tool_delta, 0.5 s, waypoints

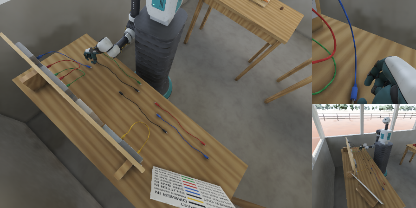R -389 949 707, -25 90 -36, -83 0 56, 13, tips 17 27 106, 17 67 108, 7 44 74, -10 41 66, -22 39 59. Base. Camera 1009, 10 92 38, 99 -11 0

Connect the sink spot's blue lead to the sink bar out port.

R503515502529501441501t500499501i499500500m500500500r500500500l501501500 B500500500
